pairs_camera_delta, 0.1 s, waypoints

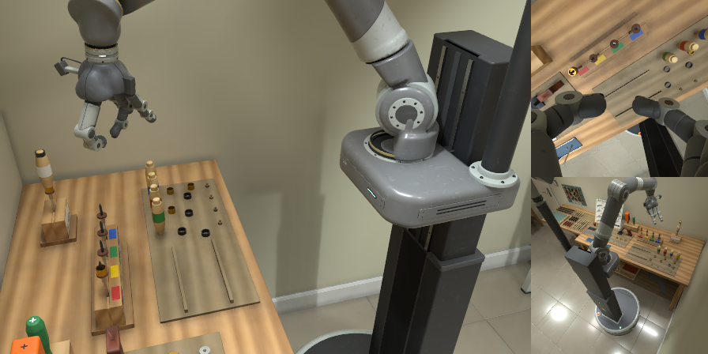R -323 -77 1031, -11 82 56, 34 -50 80, 27, tips 0 -26 158, 30 122 159, 0 24 160, -30 119 162. Base. Camera 1721, 1 -84 -54

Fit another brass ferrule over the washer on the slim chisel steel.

position x=+2 y=-20 z=+20 rotation rx=+0.5 ry=-1.5 rz=-0.4 grip=-1 thumb thumb_x=+0 thumb_y=+0 thumb_z=+0 index index_x=+0 index_y=+3 index_z=-3 middle middle_x=+0 middle_y=+0 middle_z=+0 ring ring_x=+0 ring_y=+4 ring_z=-3 | base forward=+0 left=+0 turn_left=+0.0
